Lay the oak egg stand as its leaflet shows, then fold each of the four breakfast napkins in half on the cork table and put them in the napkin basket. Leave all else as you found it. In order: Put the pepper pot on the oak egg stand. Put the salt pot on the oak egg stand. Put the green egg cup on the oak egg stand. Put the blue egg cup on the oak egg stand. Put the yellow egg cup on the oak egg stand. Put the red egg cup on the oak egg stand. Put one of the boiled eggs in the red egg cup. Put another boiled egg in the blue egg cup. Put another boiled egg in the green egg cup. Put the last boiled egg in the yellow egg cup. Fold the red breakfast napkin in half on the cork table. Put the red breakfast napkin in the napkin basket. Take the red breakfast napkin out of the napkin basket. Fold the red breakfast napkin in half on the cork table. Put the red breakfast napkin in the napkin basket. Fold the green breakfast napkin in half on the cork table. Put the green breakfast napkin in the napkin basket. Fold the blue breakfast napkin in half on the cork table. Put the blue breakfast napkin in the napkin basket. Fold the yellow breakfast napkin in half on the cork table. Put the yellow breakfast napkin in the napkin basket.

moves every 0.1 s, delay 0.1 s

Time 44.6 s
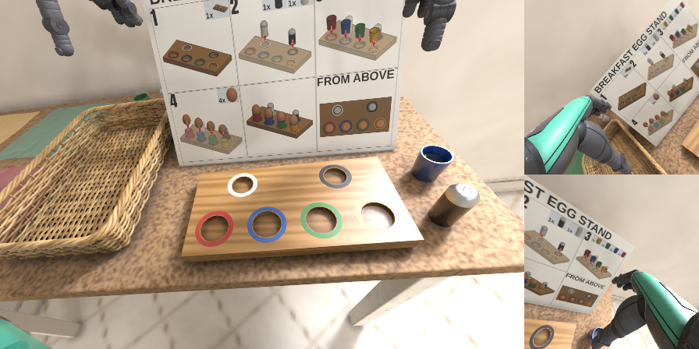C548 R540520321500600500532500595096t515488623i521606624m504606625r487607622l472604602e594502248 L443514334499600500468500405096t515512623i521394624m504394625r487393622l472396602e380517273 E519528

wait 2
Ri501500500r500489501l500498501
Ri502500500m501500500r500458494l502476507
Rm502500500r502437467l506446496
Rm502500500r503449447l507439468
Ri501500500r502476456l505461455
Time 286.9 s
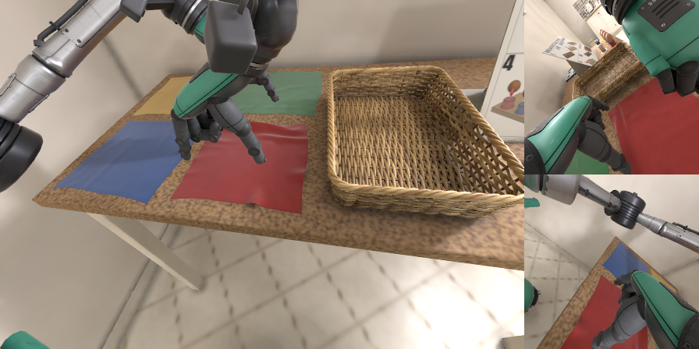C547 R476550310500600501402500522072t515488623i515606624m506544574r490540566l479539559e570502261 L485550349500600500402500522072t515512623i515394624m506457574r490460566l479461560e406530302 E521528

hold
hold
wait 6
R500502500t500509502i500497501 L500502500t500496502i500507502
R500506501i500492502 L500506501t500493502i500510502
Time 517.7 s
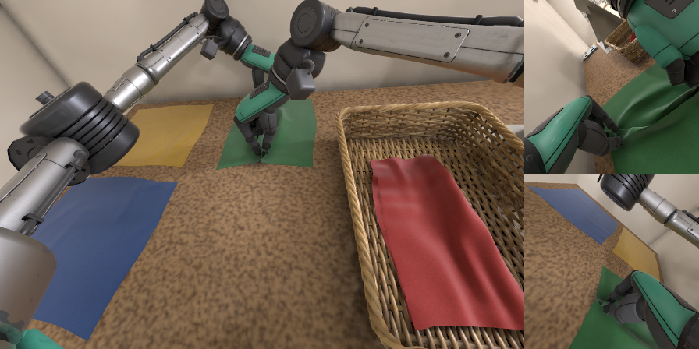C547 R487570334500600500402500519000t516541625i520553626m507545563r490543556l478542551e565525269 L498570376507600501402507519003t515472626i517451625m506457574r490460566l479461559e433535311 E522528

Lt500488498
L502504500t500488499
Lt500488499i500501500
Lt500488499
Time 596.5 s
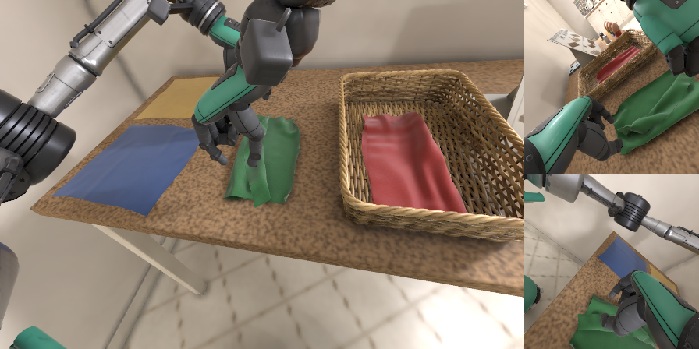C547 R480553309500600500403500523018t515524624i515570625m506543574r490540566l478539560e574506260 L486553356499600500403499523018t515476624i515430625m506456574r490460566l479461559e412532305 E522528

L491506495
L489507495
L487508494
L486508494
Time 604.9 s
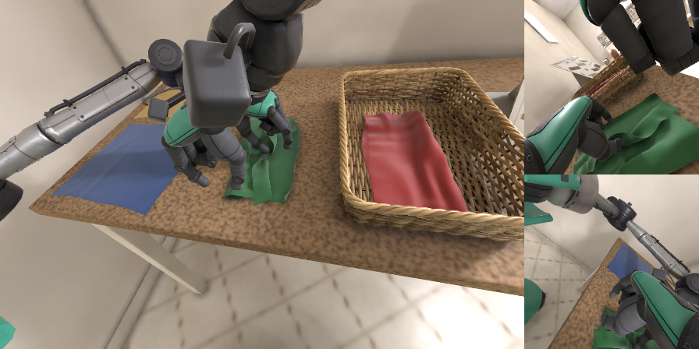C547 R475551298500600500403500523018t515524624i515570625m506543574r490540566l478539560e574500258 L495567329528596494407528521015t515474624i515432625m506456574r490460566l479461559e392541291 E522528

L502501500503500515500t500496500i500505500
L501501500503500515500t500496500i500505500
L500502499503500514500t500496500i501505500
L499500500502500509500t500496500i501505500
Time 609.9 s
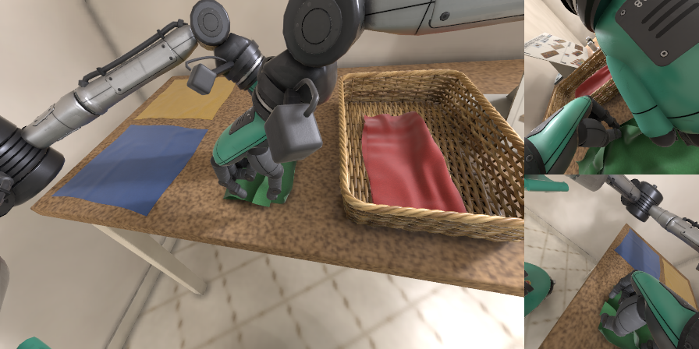C547 R486562300509600498403509522018t515524624i515570625m506543574r490540566l478539560e579504257 L502566327500600500403500522000t518460626i522448626m506455563r490457556l478458551e405537302 E522528

R502507508499500496500
R502508505
R503508503
R505507501
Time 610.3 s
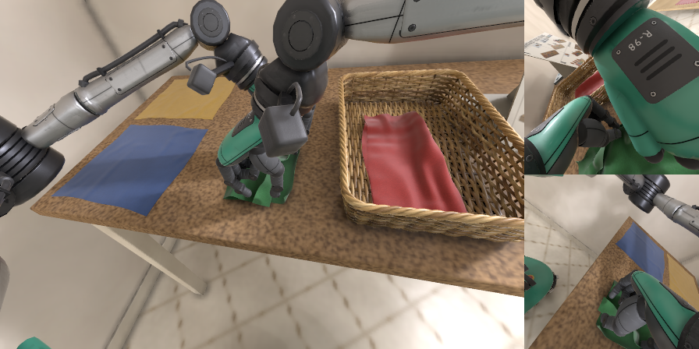C547 R487565303513599496403514522018t515524624i515570625m506543574r490540566l478539560e576505259 L503566327500600500403500522000t518460626i522448626m506455563r490457556l478458551e405537302 E522528

R507505499
R509502497
R510500497
R510499498
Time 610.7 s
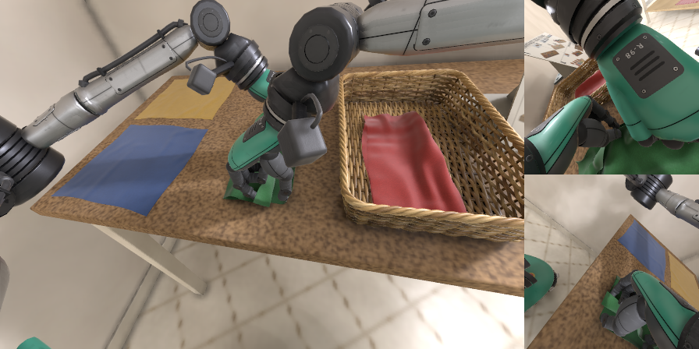C547 R490568302513599497403513522018t515524624i515570625m506543574r490540566l478539560e578506258 L503566327500600500403500522000t518460626i522448626m506455563r490457556l478458551e405537302 E522528

R508500498
R506500498
R504499499
hold
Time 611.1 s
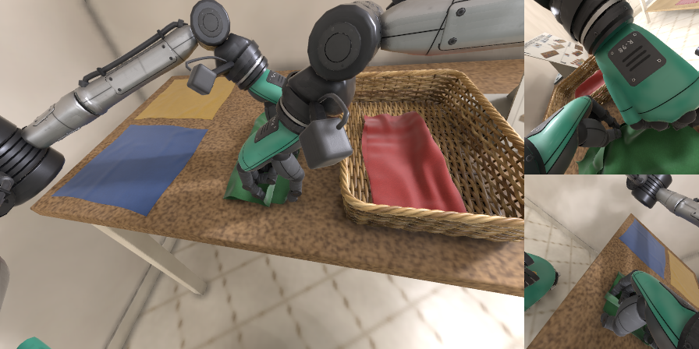C547 R494568302513599497403513522018t515524624i515570625m506543574r490540566l478539560e582507257 L503566327500600500403500522000t518460626i522448626m506455563r490457556l478458551e405537302 E522528

hold
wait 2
Rt500501500i500498500
R499499500501500501500t500504500i500495500
R498498500501500502500
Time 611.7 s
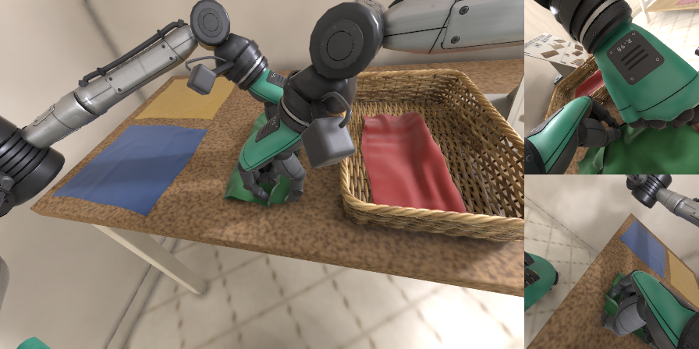C547 R494568302513599497403513522018t515524624i515570625m506543574r490540566l478539560e582507256 L503566327500600500403500522000t518460626i522448626m506455563r490457556l478458551e405537302 E522528

R498498499500500503500t500504500i500495500e502498498
R498498499500500503500t500503500i500495500e502498498
R498498500501500502500t500503500i500495500e502501499
R498500500t500503500i501495500
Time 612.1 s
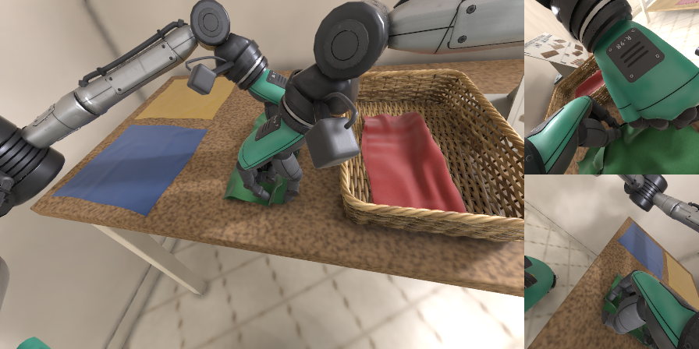C547 R493567302509600498403510522010t515528624i515564625m506543574r490540566l478539560e583506256 L503566327500600500403500522000t518460626i522448626m506455563r490457556l478458551e405537302 E522528

R498500500t500503500i501495500
R497500500t500504500i501495500
R497500501i500495500
R497500500t500504500i500495500
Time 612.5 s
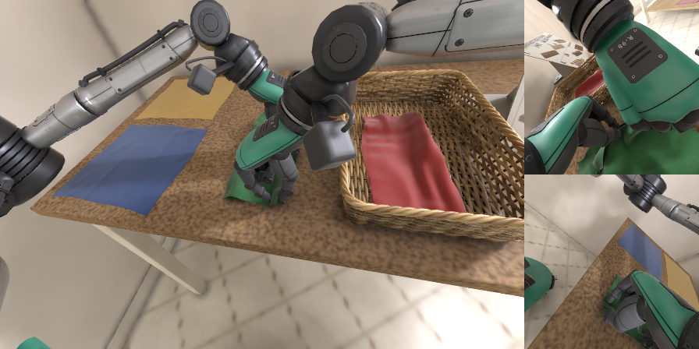C547 R492567302509600498403509522004t515532624i516558626m506543574r490540566l478539560e582507256 L503566327500600500403500522000t518460626i522448626m506455563r490457556l478458551e405537302 E522528

R497500500t500504500i501495500
R497499500t500504500i501494499
Rt500504500i501494499
R499500500t500504500
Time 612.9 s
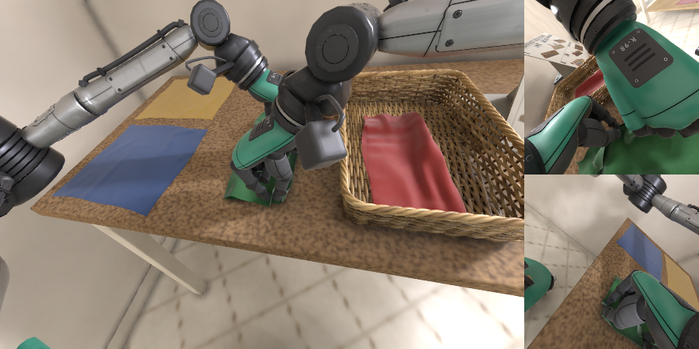C547 R491567302509600498403509522000t515536624i517553626m506543574r490540566l478539560e581507257 L503566327500600500403500522000t518460626i522448626m506455563r490457556l478458551e405537302 E522528

Rt500505500i501496499
Rt500506500
Rt500504499i500496499
Rt500509497i501491497m500500499r500500498l500500499
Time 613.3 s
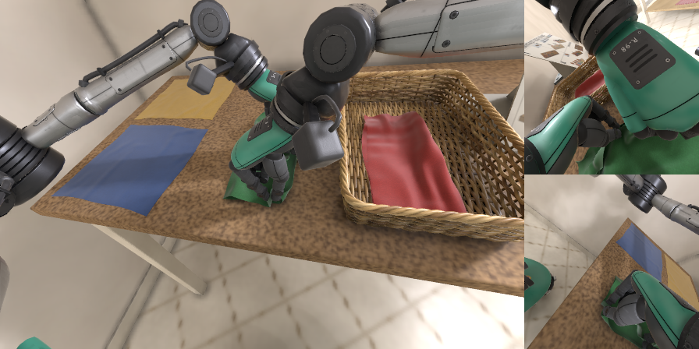C547 R490567302509600498403509522000t515537625i517551626m506543574r490540566l478539560e581507257 L503566327500600500403500522000t518460626i522448626m506455563r490457556l478458551e405537302 E522528

Rt501514495i502486495m500500497r500500497l501500497
R501499500t501515494i502485494
R503499500m500500497r500500497l501501497
R505500500m500500497r500500497l501500498
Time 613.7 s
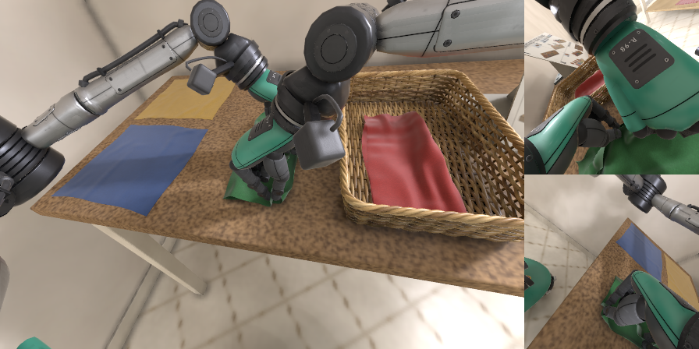C547 R491567302509600498403509522000t515537625i517550625m506544571r490540564l479539557e581507257 L503566327500600500403500522000t518460626i522448626m506455563r490457556l478458551e405537302 E522528

R506500499m500500497l500500498
R506500499m500500497r500500497l500500498
R507501500m500500497l500500498
R507502500m500500497r500501497l500501498
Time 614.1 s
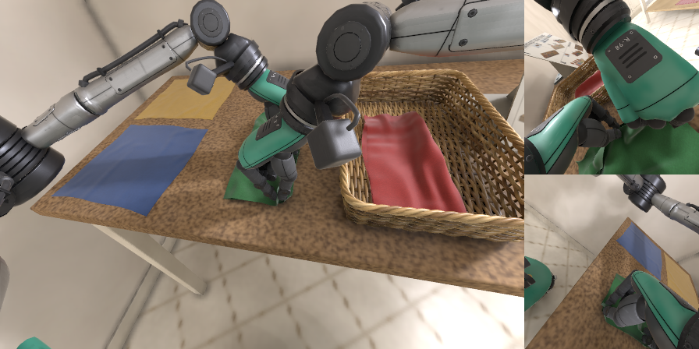C547 R493567302509600498403509522000t515537625i517550625m506544567r490540560l479540554e583508256 L503566327500600500403500522000t518460626i522448626m506455563r490457556l478458551e405537302 E522528

R506501500m500500497r500501497l500501498
R505501500l500501498
R505501500m500501498r500501498
Rl500501499
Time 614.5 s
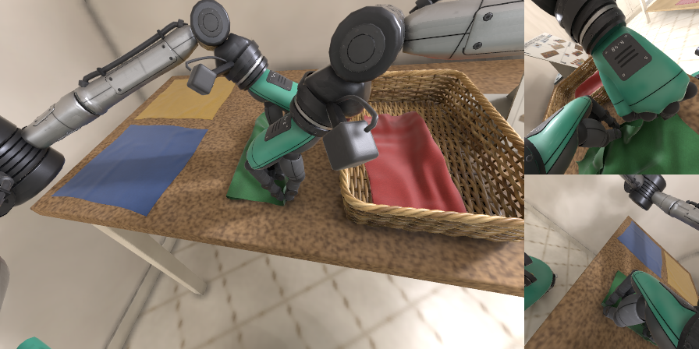C547 R496568302509600498403509522000t515537625i517550625m506544564r490541557l478541552e585508255 L503566327500600500403500522000t518460626i522448626m506455563r490457556l478458551e405537302 E522528

R502500500r499501499
Rr499502499
hold
hold
L498499500t498483494
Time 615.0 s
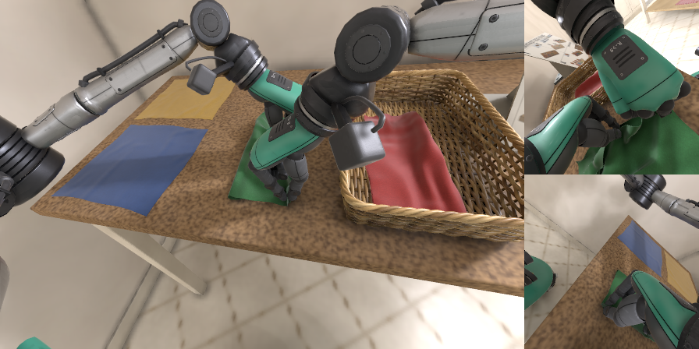C547 R497568302509600498403509522000t515537625i517550625m506545563r490543556l478542551e586509255 L503566327500600500403500522000t518460626i522448626m506455563r490457556l478458551e405537302 E522528

L497499500t497492497i496509496m500501503r500501502l500501501
L497499500t497506498i495495499m500502507r500503504l501501503
L497498500t497515499i495483500m500500508r500503510l501502508
L496498500t499517499i497482499m500500506l501501505
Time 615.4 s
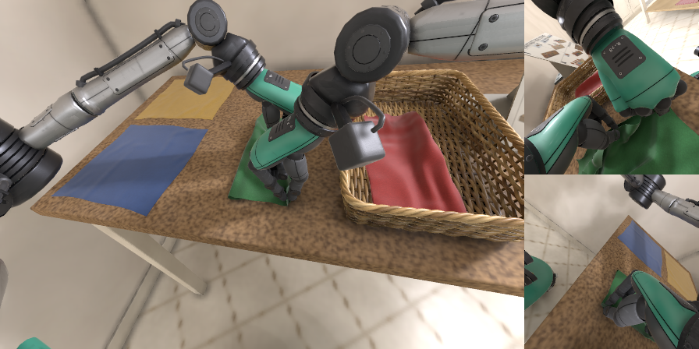C547 R497568302509600498403509522000t515537625i517550625m506545563r490543556l478542551e586509255 L502566327500600500403500522000t516462625i517446625m506457568r490459559l478459553e405537301 E522528

L496498501m500500505r500500505
L497499501t500505500i499495500l500500502
L497499501
L497498500i500501500
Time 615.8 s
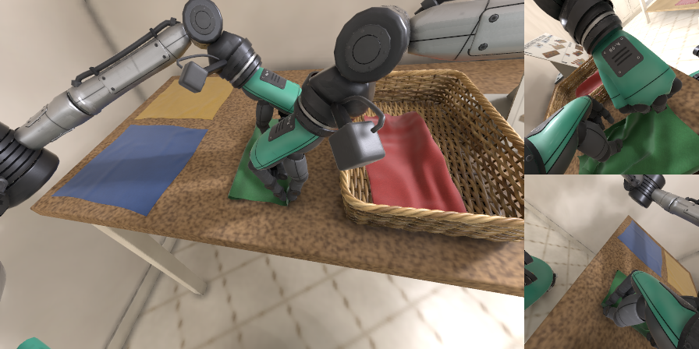C547 R497568302509600498403509522000t515537625i517550625m506545563r490543556l478542551e586509255 L500566328500600500403500522019t515477624i515429625m506457573r490460566l479460557e404537301 E522528

L497498500
hold
Ll500501501
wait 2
L499497501
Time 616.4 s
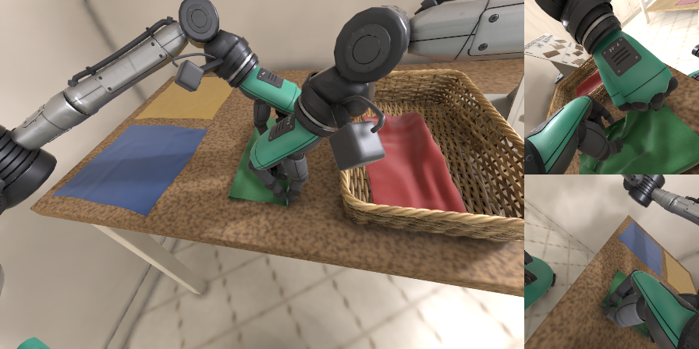C547 R497568302509600498403509522000t515537625i517550625m506545563r490543556l478542551e586509255 L499565328500600500403500522018t515477625i515430625m506457574r490460566l478461560e403536300 E522528

L498494502500500499500
L497491503500500498500
L496489505500500497500
L495489508499500496500
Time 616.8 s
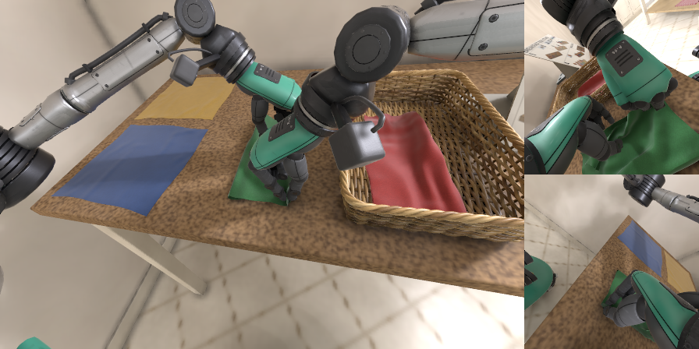C547 R497568302509600498403509522000t515537625i517550625m506545563r490543556l478542551e586509255 L498563329502600500403502522018t515477625i515430625m506457574r490460566l478461560e403536300 E522528

L493491511499500496500
L491495513499500496500
L491497514499500495500
L493498513499500496500
